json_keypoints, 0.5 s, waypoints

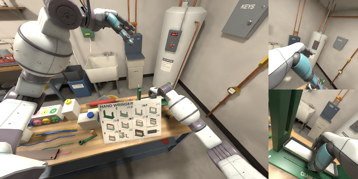R 746 -66 55, 2 3 -100, 93 37 3, 51, tips 22 22 153, 34 93 154, 9 93 154. L 615 108 622, 19 -78 -59, -98 -13 -15, 119, tips 21 14 152, 30 -130 154, 6 -130 154. Base. Camera 141 13 728, 71 12 -69, 16 -99 0
{"right": {"points": [743.4, -70.1, 174.7, 712.9, -79.2, 53.7, 778.8, -52.7, 55.9], "thumb": [21.7, 21.9, 153.1], "index": [33.5, 93.3, 154.3], "middle": [9.0, 93.4, 154.1]}, "left": {"points": [591.7, 201.7, 692.3, 546.8, 98.4, 611.5, 683.1, 116.8, 631.7], "thumb": [21.4, 13.5, 151.9], "index": [29.9, -129.6, 153.6], "middle": [5.8, -130.1, 154.5]}, "base": [0.0, 0.0, 0.000]}

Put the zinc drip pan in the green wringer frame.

{"right": {"points": [731.8, -74.8, 154.6, 707.4, -81.4, 34.0, 759.9, -60.3, 35.5], "thumb": [22.8, 36.1, 151.3], "index": [32.6, 86.7, 153.5], "middle": [8.8, 85.9, 152.1]}, "left": {"points": [591.9, 201.7, 692.4, 546.9, 98.5, 611.5, 683.2, 116.9, 631.7]}}
